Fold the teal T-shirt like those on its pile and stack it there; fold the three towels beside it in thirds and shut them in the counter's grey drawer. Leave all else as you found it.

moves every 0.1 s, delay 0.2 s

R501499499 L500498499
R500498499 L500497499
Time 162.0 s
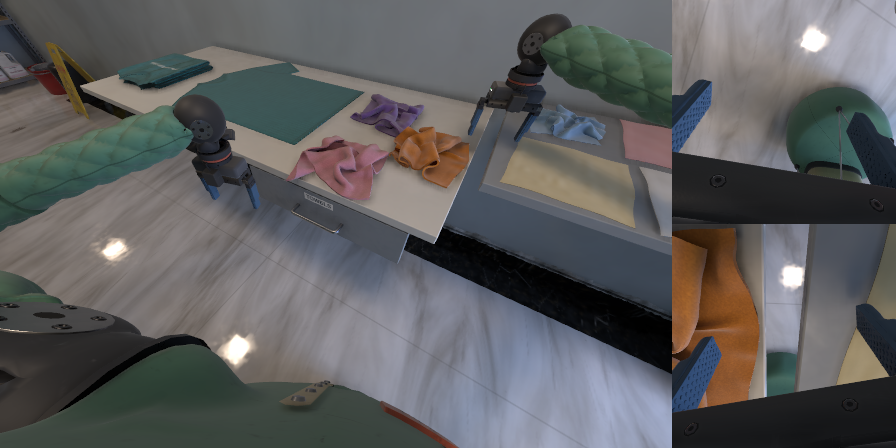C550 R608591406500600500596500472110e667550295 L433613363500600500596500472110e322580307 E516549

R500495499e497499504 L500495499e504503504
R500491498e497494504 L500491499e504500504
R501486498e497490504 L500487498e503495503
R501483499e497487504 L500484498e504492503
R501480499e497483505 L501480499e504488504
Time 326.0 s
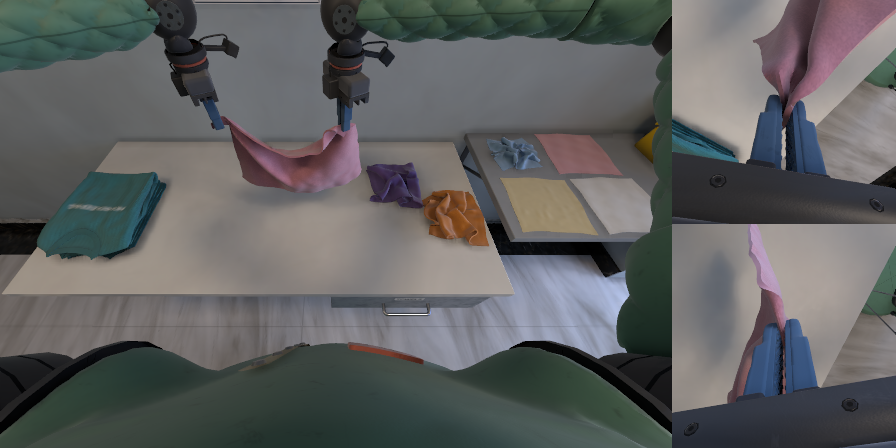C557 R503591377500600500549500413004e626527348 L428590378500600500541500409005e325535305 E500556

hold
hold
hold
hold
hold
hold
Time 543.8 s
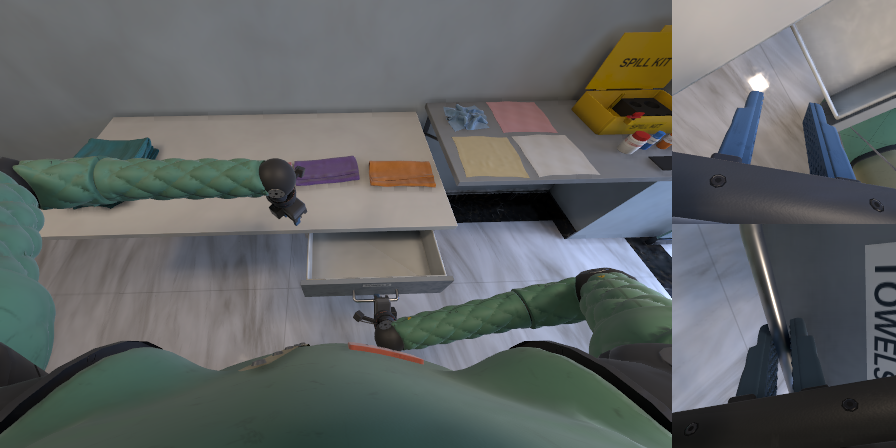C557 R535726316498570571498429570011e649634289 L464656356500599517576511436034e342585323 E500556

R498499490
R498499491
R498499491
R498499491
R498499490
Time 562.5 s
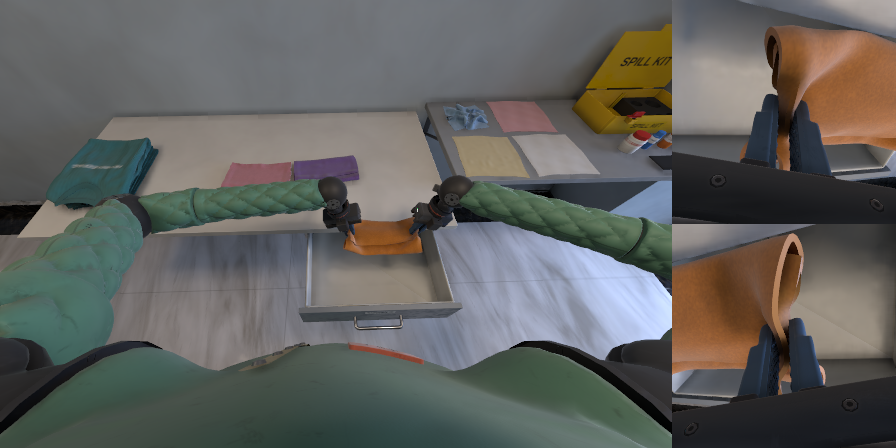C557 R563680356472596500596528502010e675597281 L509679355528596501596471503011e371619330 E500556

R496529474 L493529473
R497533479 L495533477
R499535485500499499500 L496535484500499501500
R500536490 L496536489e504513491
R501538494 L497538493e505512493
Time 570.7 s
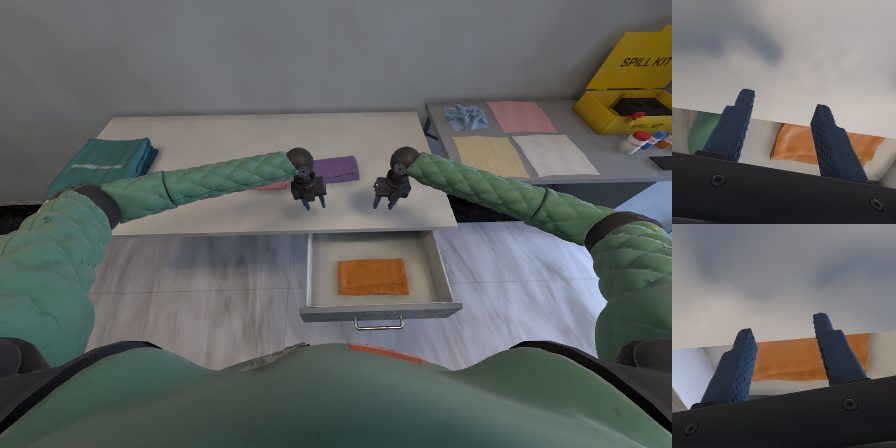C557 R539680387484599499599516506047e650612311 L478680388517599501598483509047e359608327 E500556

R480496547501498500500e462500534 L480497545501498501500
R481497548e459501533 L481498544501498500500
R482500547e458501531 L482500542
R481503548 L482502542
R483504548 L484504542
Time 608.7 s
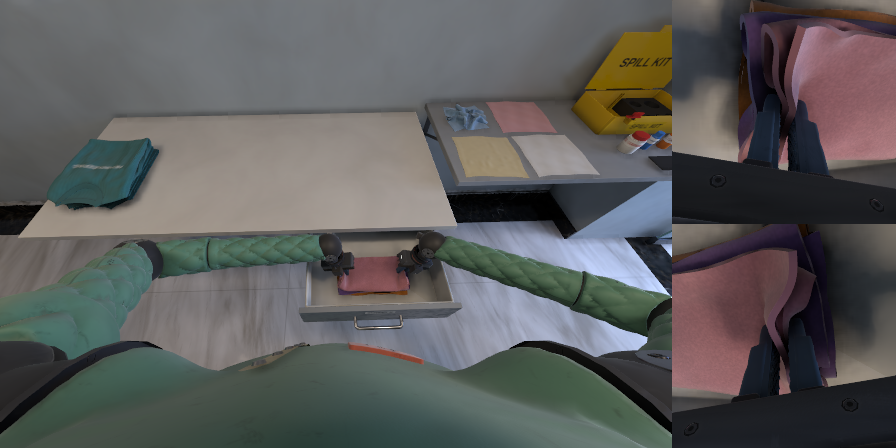C557 R560724341472596500596528500009e666623269 L506724339527596499596473496008e373640312 E500556

hold
hold
R498499499 L498500499
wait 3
R502498500500500498512 L496499499500500502513
R505497500500500495525 L493498500501500504525
R507497499500500494500 L492498500501500506500
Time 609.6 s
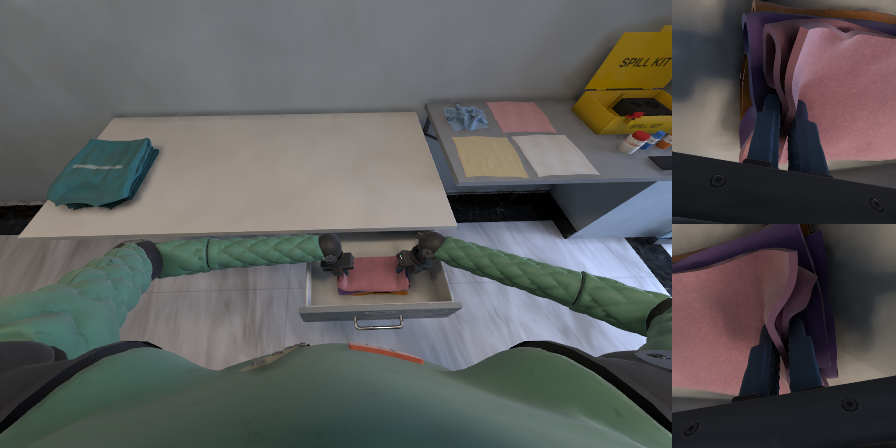C557 R559724341473596500596527500009e666623269 L506724339527596499596473496008e372640311 E500556

R507497499501500494515 L492497500500500506527
R507497499500500494500 L492497499500500506500e505495509
R506497499500500494500 L492497499500500505500
R504497499 L495497499500500504500
L497497499
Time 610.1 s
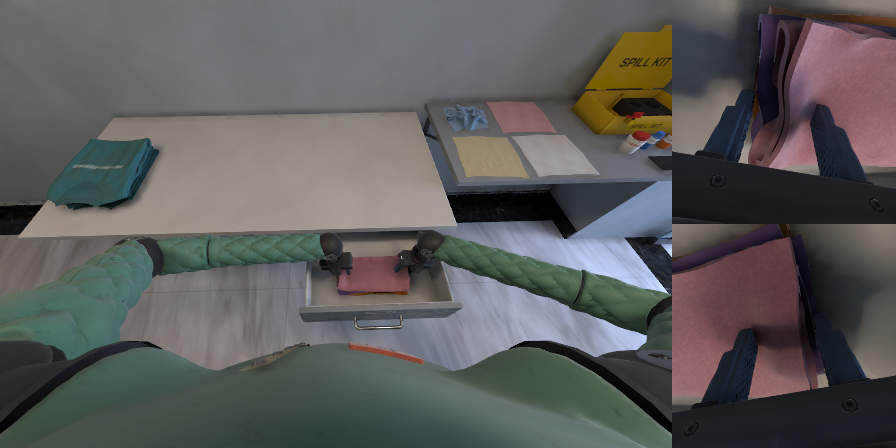C557 R563723341481598500598519500046e666623270 L503724339519598500598481496046e373639313 E500556

R500492500 L499493499
R499486499 L499487499
R500478499 L499478500
R500472499 L498472500
R501466498 L497466498e494488508
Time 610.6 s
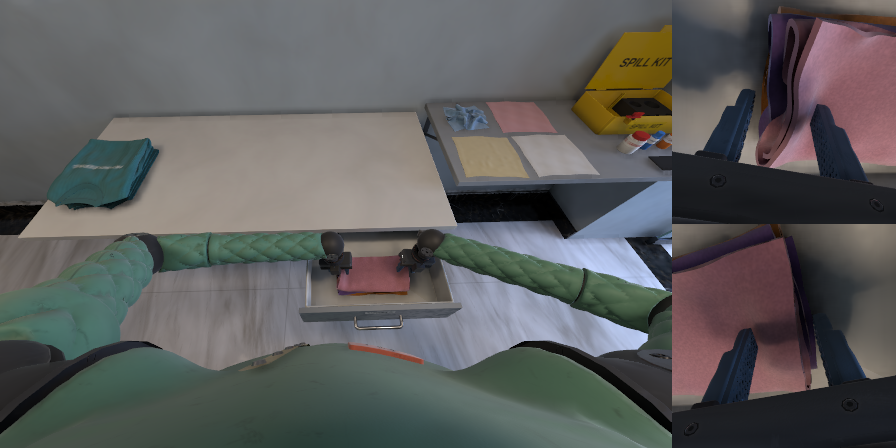C557 R564721341484599500599516500046e667622270 L501721339515599500599485496046e373638315 E500556

R502463497 L496463496e493486509
R504462496 L495462496e492486508
R505464495 L494465495e492488505
R505470494 L494471494e492490504
R504477494 L494477494e494492503
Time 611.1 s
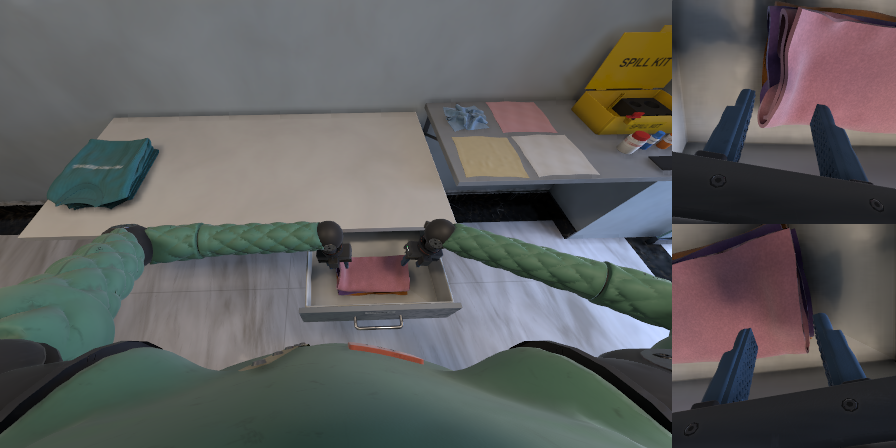C557 R565704340484599500599516500046e672614269 L500705339515599500599485496046e369632318 E500556

R502487496 L496487496e497496502
Le500498502
L499500499500500500500
hold
L499500499500500500497
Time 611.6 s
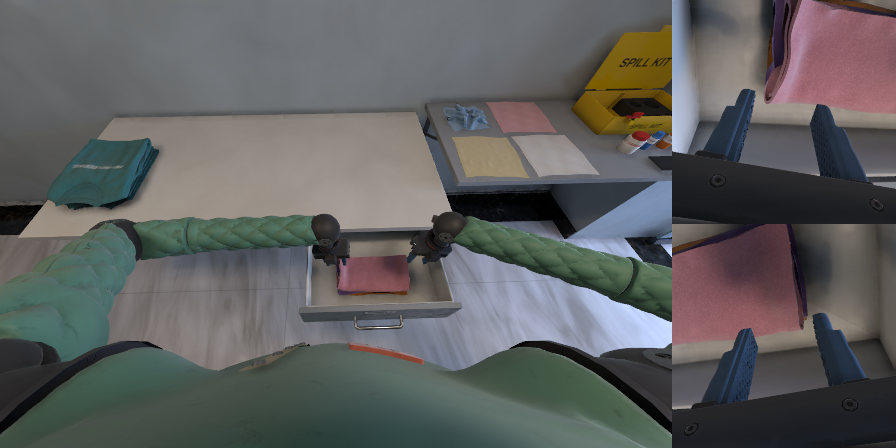C557 R567695339484599500599516500046e675608268 L498695337515599500599485496046e366628319 E500556

L500502500500500499497
L501505501500500498500
L502508502500500497500
L504511503500500496495
L505514504500500495500
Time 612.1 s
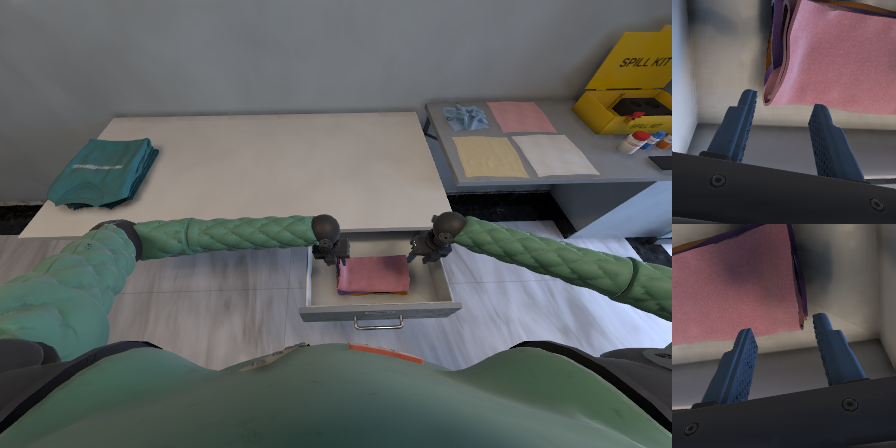C557 R567695339484599500599516500046e675608268 L498697337517599500599483496043e366629318 E500556

L505516504500500495497
L504516504500500495500
L504513503500500496500
L503510503500500497500
L502507502500500497500
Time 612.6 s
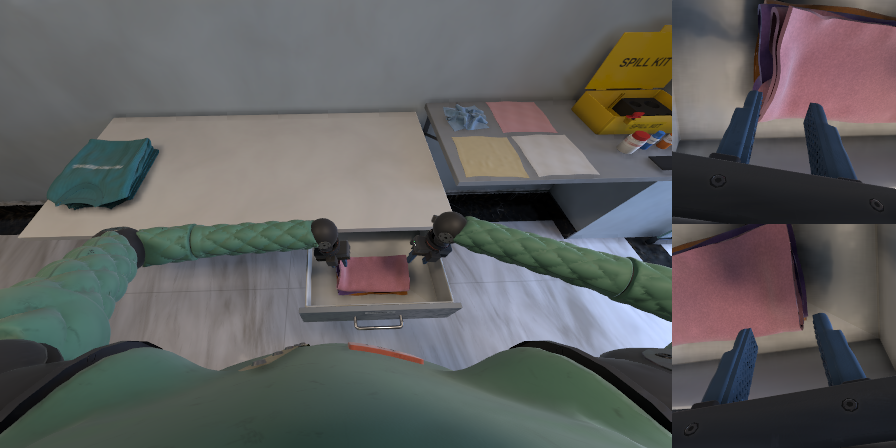C557 R567695339484599500599516500046e675608268 L501704339524597499597476496035e366632315 E500556

hold
hold
hold
L500508499501501500500e504501503
L500516498501501500497
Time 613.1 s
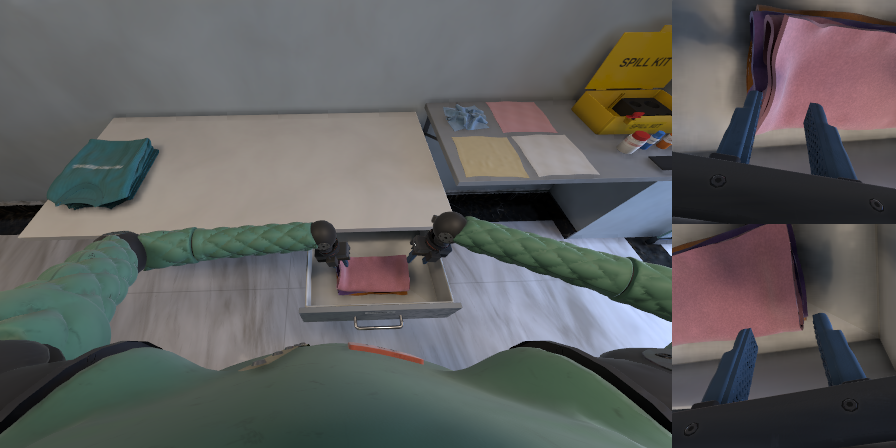C557 R567695339484599500599516500046e675608268 L502708341528596499596472496035e366634313 E500556

L501520498
L501518498
L501513499500500500494
L500506499500500500485
L501502500
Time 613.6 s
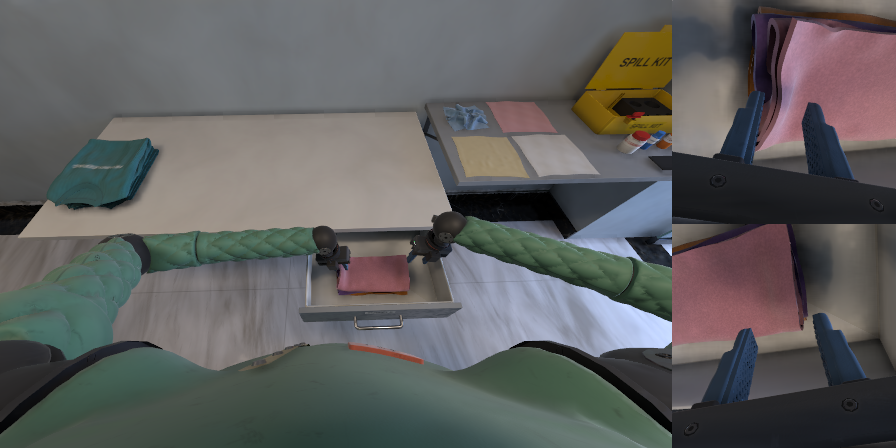C557 R567695339484599500599516500046e675608268 L503715340527596499596473495032e368636312 E500556

L502500499500500500492
L503499499
L503499499500500500497
hold
L500498499500500499505
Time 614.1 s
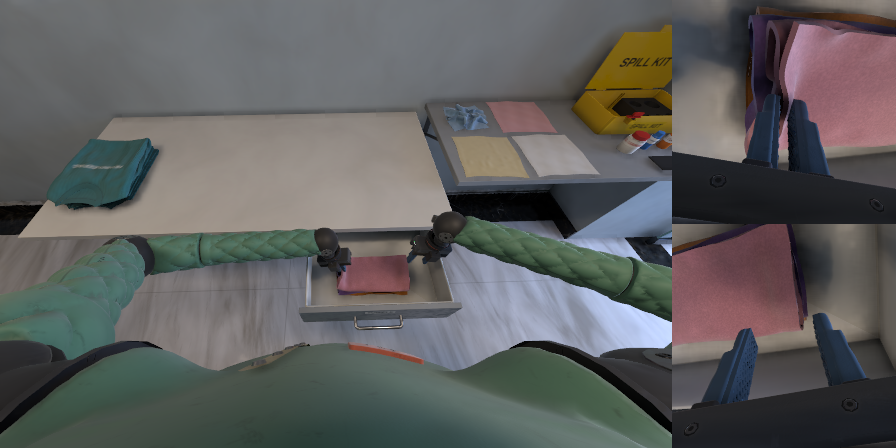C557 R567695339484599500599516500046e675608268 L504717340527596499596473495009e369637312 E500556

L499498499500500499495
hold
hold
hold
hold
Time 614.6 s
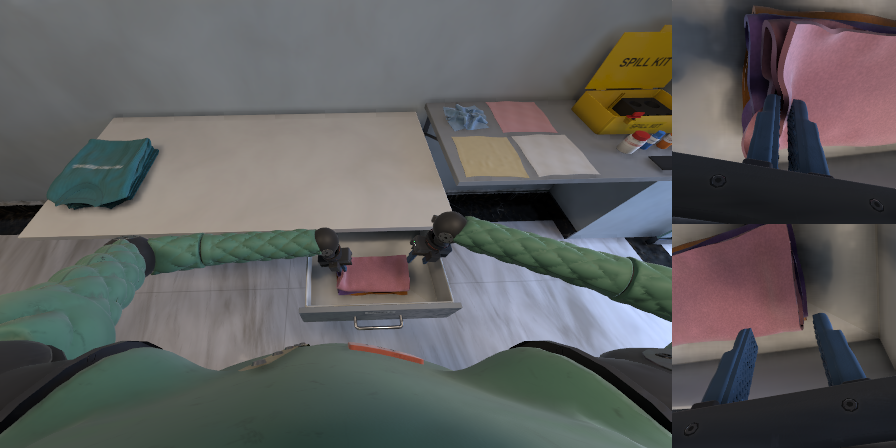C557 R567695339484599500599516500046e675608268 L504717340528596499596472495004e369637312 E500556

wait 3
L499497499
L499495499500500498500
L499493499500500497500
L498491499500500496500
L498489499500500495500
L498488499500500494500
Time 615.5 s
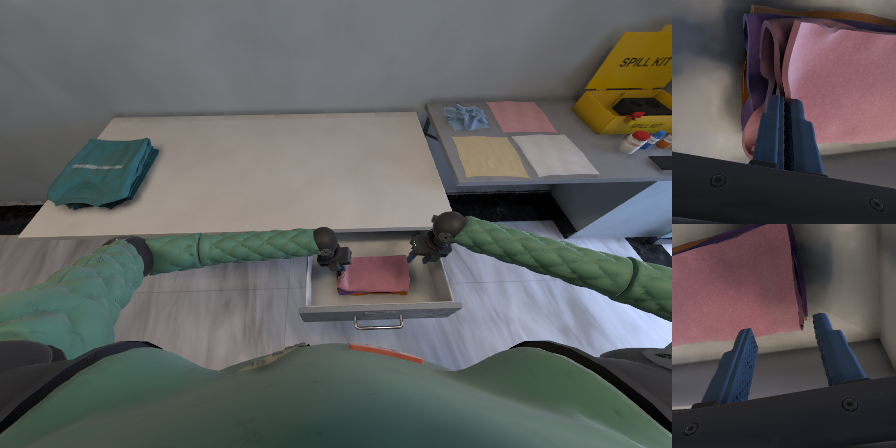C557 R567695339484599500599516500046e675608268 L504716340530595499595470495003e368637312 E500556

L499489499500500494500e493494499
L499489500500500495500
L499491500500500496500
L499494499500500497500
hold
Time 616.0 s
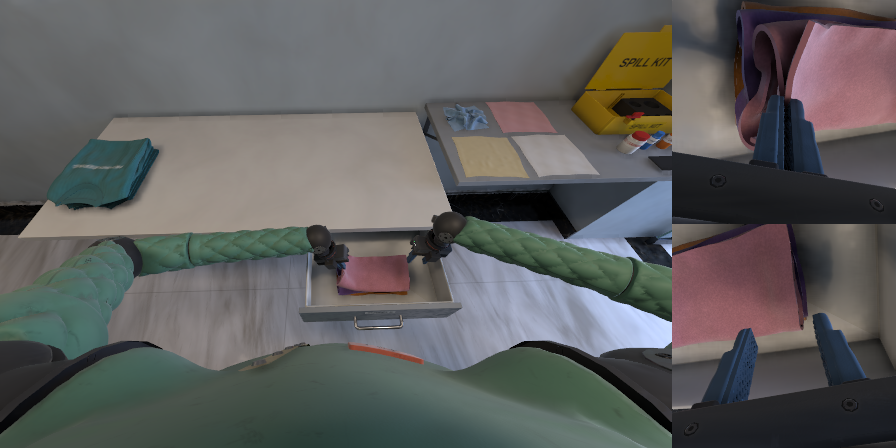C557 R567695339484599500599516500046e675608268 L504711340538592499592462495003e364635310 E500556

L499498499
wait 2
L499497499
L499495499
L499492499
L499491499499500500500
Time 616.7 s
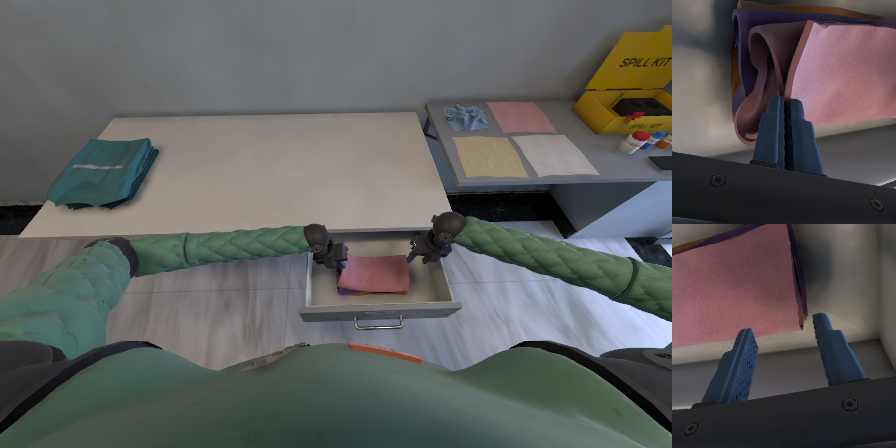C557 R567695339484599500599516500046e675608268 L504709340540591499591460495003e362634309 E500556

L499490499
L500490499
L500491499
L499493499
hold
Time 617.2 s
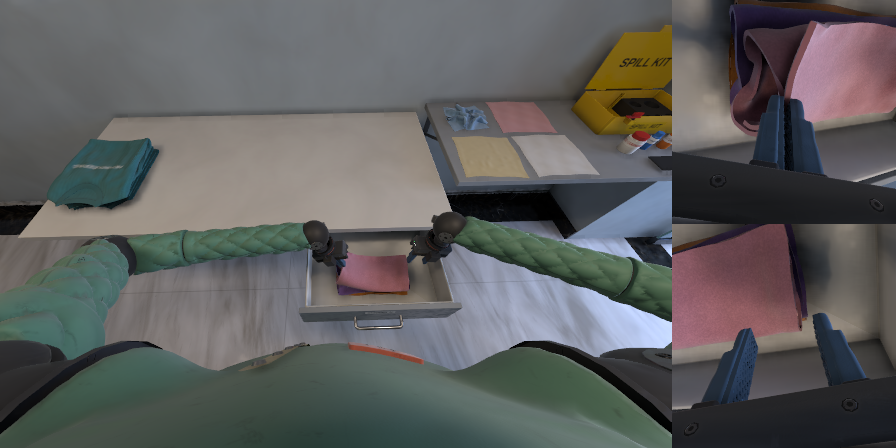C557 R567695339484599500599516500046e675608268 L504705340540591498591460496003e362633310 E500556

hold
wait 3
L500501500
L499503499500499499500
L499506499
L498508499
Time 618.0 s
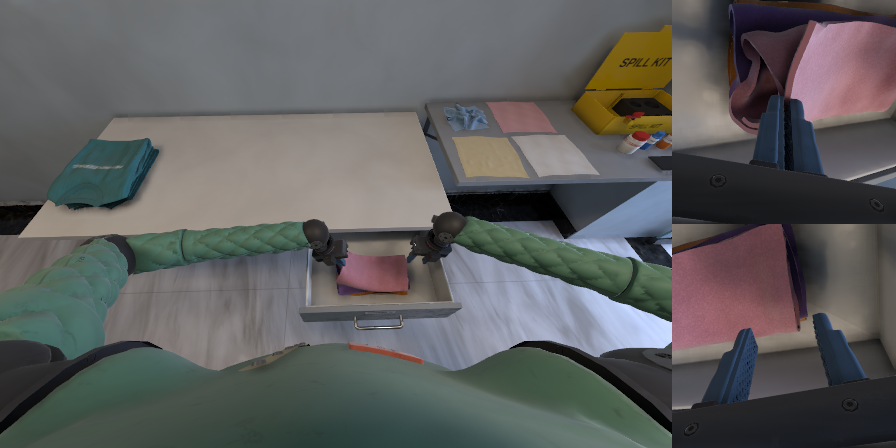C557 R567695339484599500599516500046e675608268 L504704340540592498591460496003e361633310 E500556

L499510499
L499512498501500500500
L500512498501500501500
L501512498500500502500
L502512499500500502500
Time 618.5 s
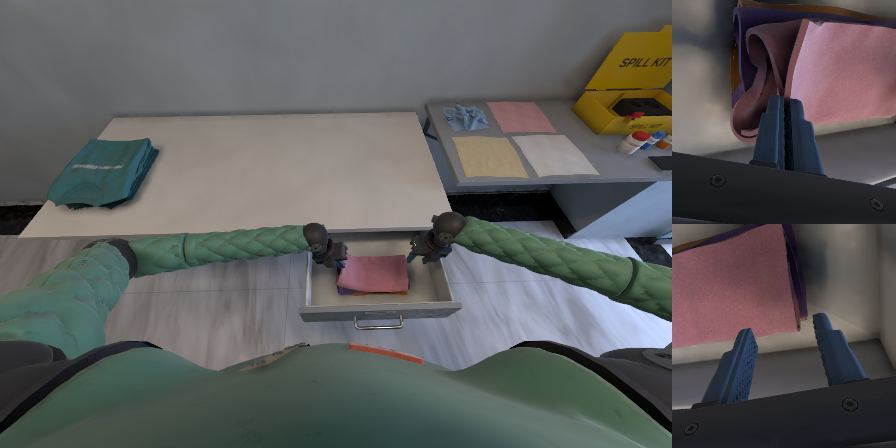C557 R567695339484599500599516500046e675608268 L504709340541591498591459496003e362635308 E500556

L503512498500500502500e510504506
L502511498501500503500
L501509498501500503500
L500507499500500502500
L499505499500500502513
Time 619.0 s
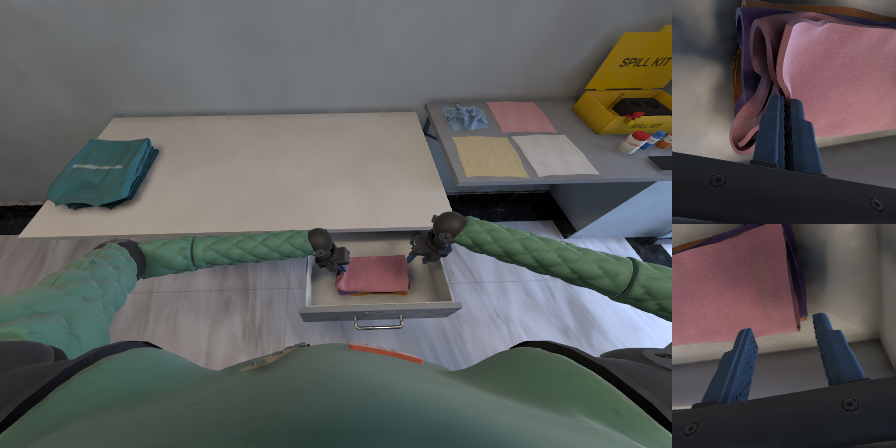C557 R567695339484599500599516500046e675608268 L505716340537593499593463496003e366637309 E500556

L496502499500500503500
L492500498500500504531
L490499499500500507500
L489499499500500508508
L492498499501500506500
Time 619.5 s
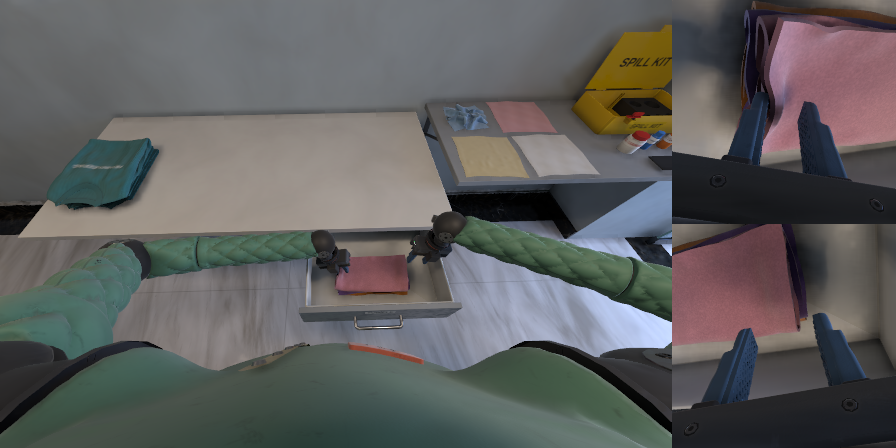C557 R567695339484599500599516500046e675608268 L504719339532595499595468496034e367637310 E500556

L493497499
L496492499
L497486499
L498479499
L497473499500500500503e495489507
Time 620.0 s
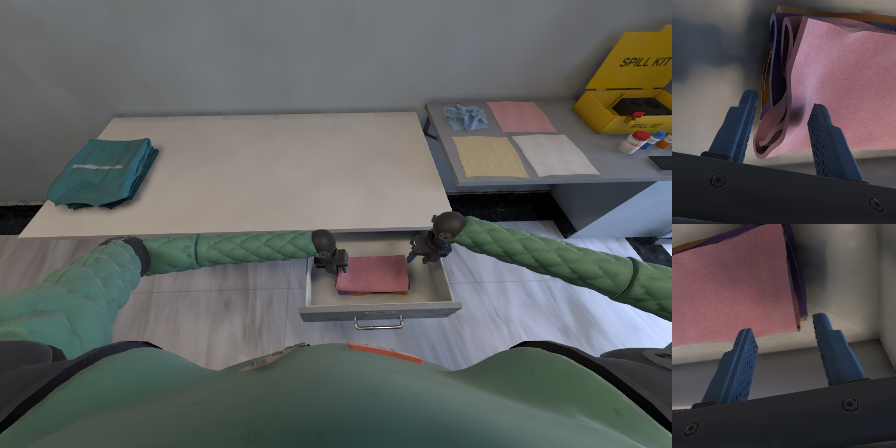C557 R567695339484599500599516500046e675608268 L500718339524597499597476496042e367636311 E500556

L496468498e494486509
L495465498
L495469497
L495474497
L496484497
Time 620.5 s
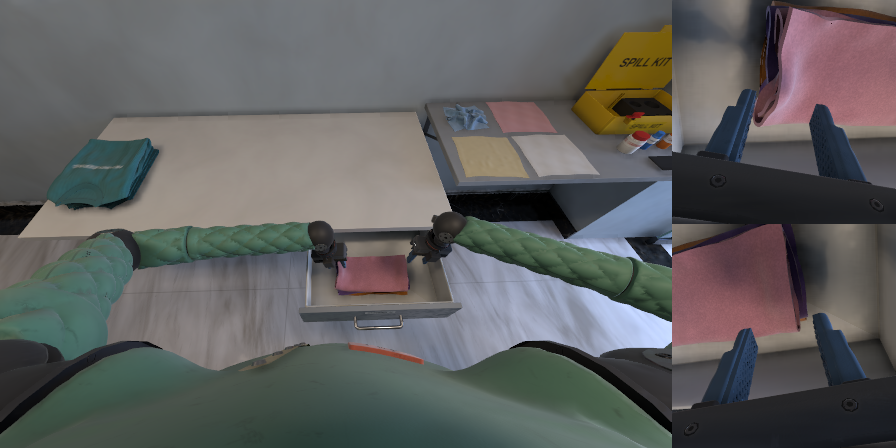C557 R567695339484599500599516500046e675608268 L498704339524597499597476496045e363631314 E500556

hold
hold
hold
R498498497501497499500 L499497499
R496498494501495499500 L498495499500501500500
R493497492502493498500 L497493499
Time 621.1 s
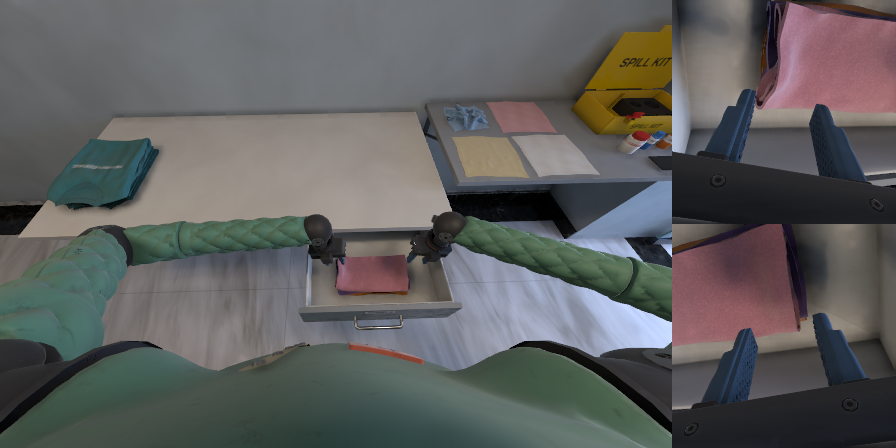C557 R567695339484599500599516500046e675608268 L497697338524597499597476496045e361629314 E500556

R492497490503491498497 L497492499500501501500
R490497487503488497500 L496490500500501501500
R489497485504486497500 L495489500500502501500
R488497484504484497500 L493488499500502502500
R487497482504483497500 L492487499500502502500
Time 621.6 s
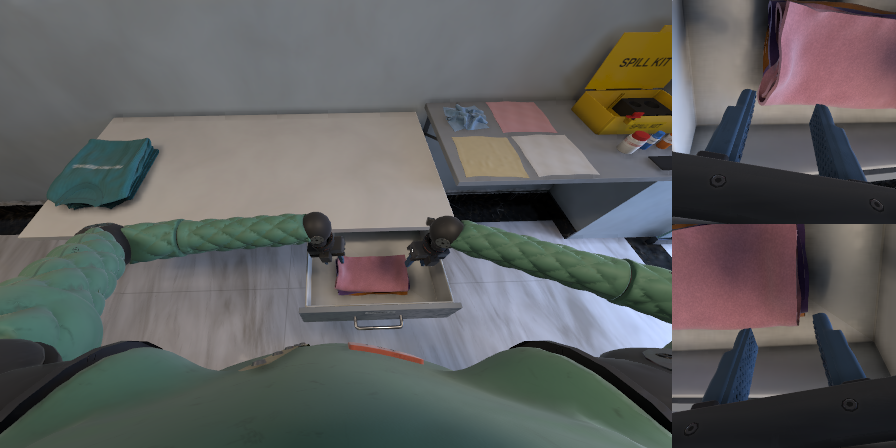C557 R565694335487599502598512514045e675609269 L496694338523597499597477495045e361627315 E500556

R487498481505483496500 L491488499500502502500e496489506
R487498481505483496500 L490488500500502501500
R487498480505483497500 L490488500500503501500
R488498480504483497497 L489489500500503502500
R488498480504483496500e496505506 L489490499500502502500
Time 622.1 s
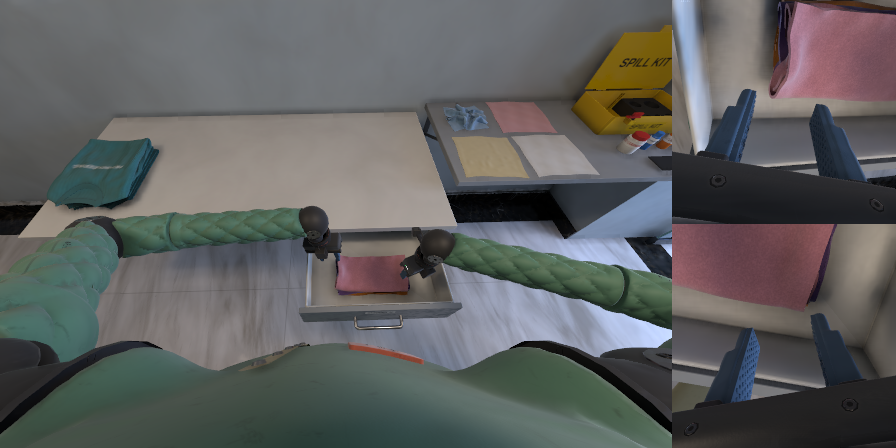C557 R558694326492599507590504543043e673611269 L493689339520598498597479491045e358622317 E500556

R487499480505483496500e495506507 L489490500500502502500
R487499480506484496500 L489490500500502501500
R487499479507485495500 L488490500500502501503
R488499479508485494500 L487491500501502502500
R488500477509485494500 L487492500501503502500
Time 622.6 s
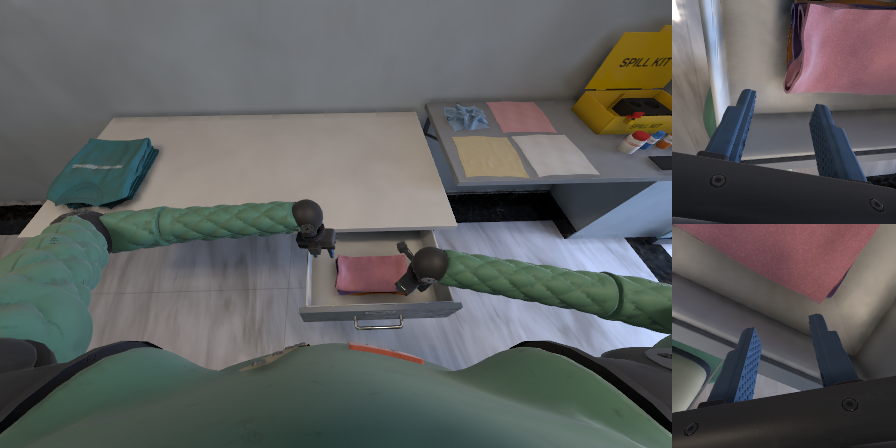C557 R552693316495599514573494568040e672614270 L487683339518598497598482487045e355618317 E500556

R488501477509486494497 L486492501500503502500
R487501476509486494500 L484492502500503502500
R487500477509485494500 L483492502500503502500
R489501478508486494496 L484493501
R489502478508486494500 L483493501500502501500
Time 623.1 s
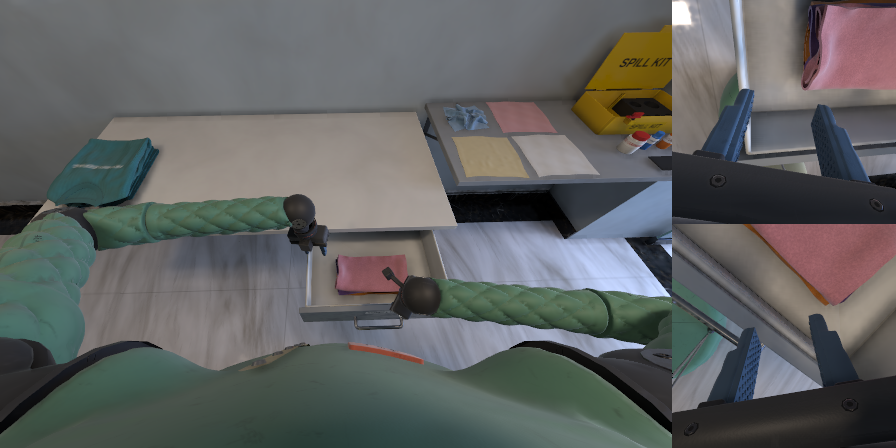C557 R546694305500596528552476582040e668621269 L481679340514599497597486482048e350613316 E500556

R489503478509486494500 L482494501501503502503e490487498
R490503479510485494500 L481494502501503502500
R491505481510486494500 L479494503500503502504
R490512481511488494500e490514498 L475493503500503503500
R490519479513490494497 L469492504501504503500
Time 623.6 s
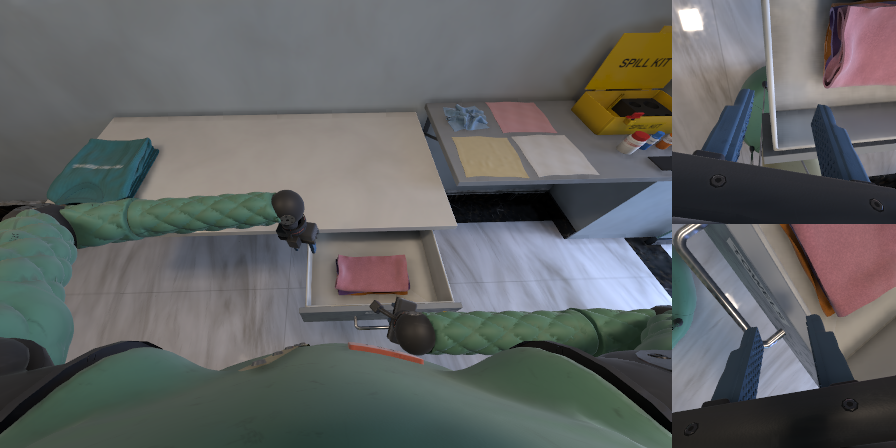C557 R541696295500590543526458587036e665627266 L472677341511599498597488477050e345608314 E500556

R491526481514490494500 L467493504501504503500
R493530485513491494500 L467495504501504503505
R495533492512493495500e488516497 L470497505501504503500
R497535497510495497500e489513500 L471498506501504504500
R499531502507496499500e492509502 L476499505501503504500
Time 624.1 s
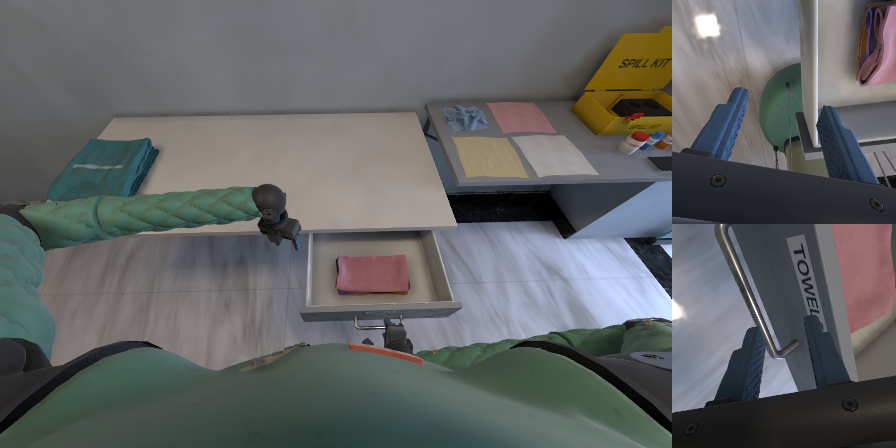C557 R537706286500579562504439579033e659636262 L458674344506600498595493471057e336600308 E500556

R499526505505497500500e494506502 L481499504501502503503
R500518508 L488499502501501502500
R500511510501500500500 L493498501
R501504507 L497499500
hold
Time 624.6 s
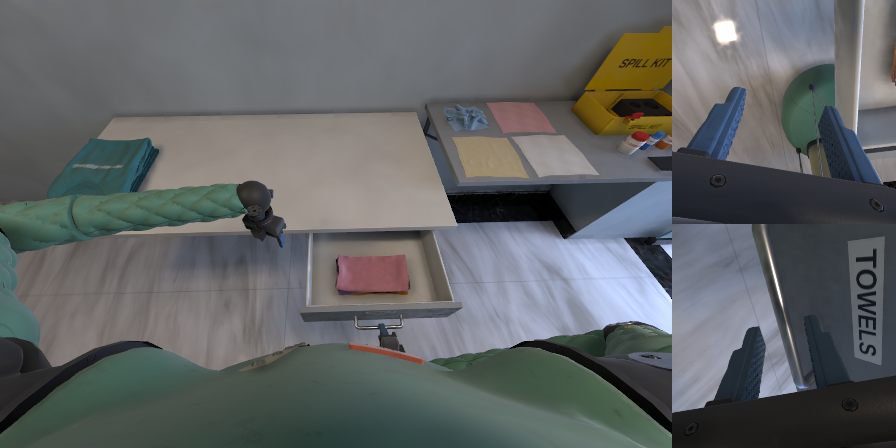C557 R536721288498571571498429571033e655641262 L446674346501600499594499466060e330595303 E500556

hold
R500499499
hold
hold
R500500499 L501498499
R501500499 L502498499
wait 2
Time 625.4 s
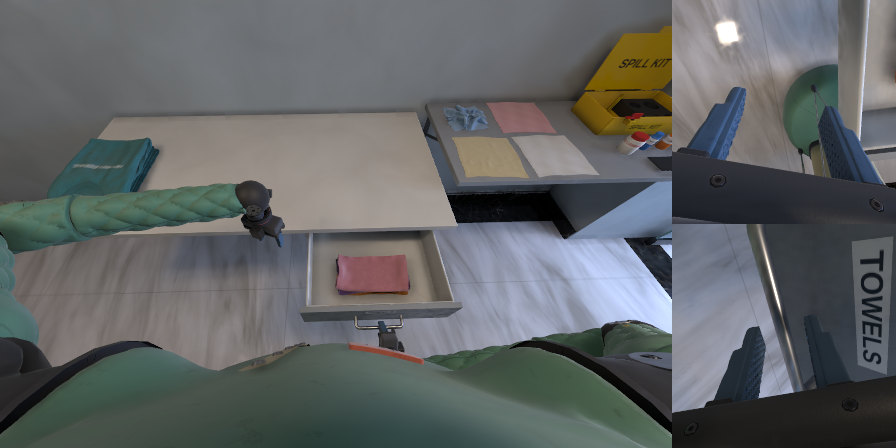C557 R536723290498571571498429571033e655641263 L445674347501600500594499466060e330595303 E500556

hold
R500503504
R499507508500500500493
R499508510
R499506508
R500504505
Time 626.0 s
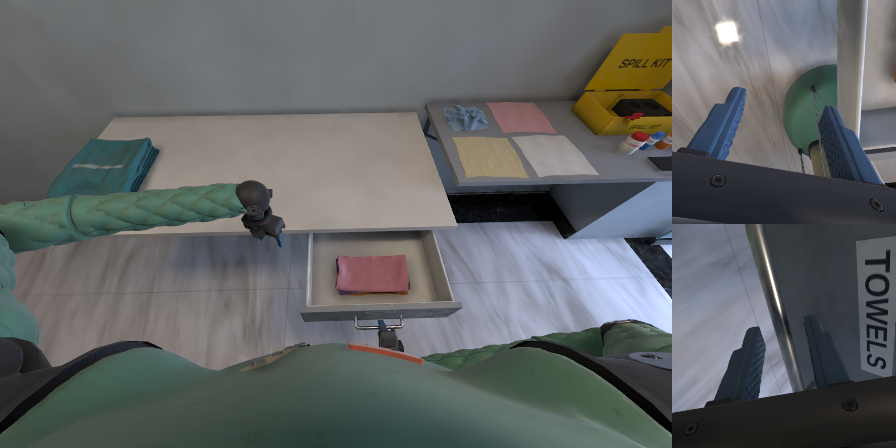C557 R536724291498571571498429571033e654642264 L446674347501600500594499466060e330595303 E500556

hold
hold
R501499498500500500486
hold
R500499499500500500488
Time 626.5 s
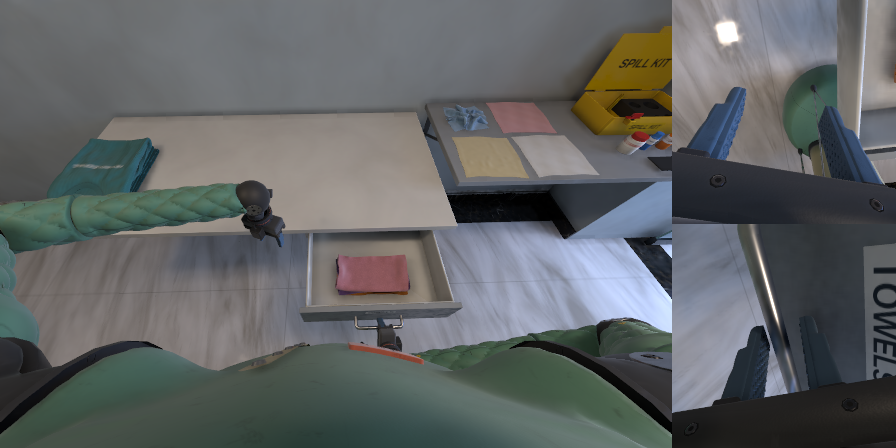C557 R536726294498571571498429571026e654642264 L446674347501600500594499466060e330595303 E500556

R500499500
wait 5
R500499502
R500499504
R500499507
R500499510
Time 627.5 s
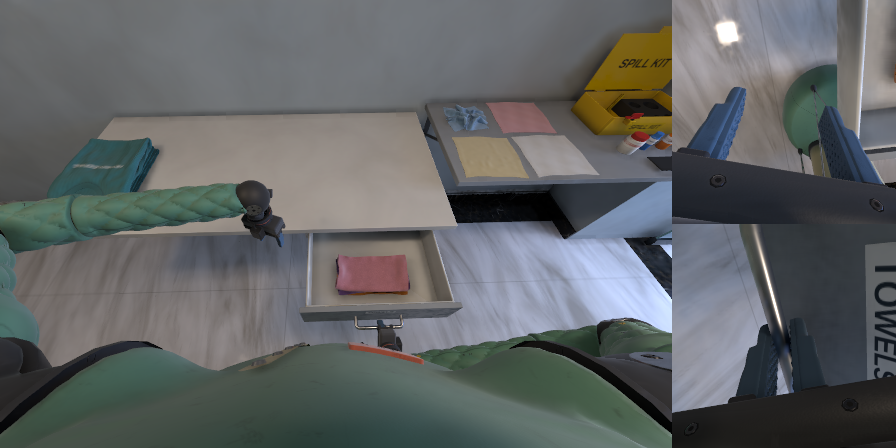C557 R536727294498571571497429571011e654642264 L446674347501600500594499466060e330595303 E500556

R499499513
R499499516
R499499518
R499499521
R499499523
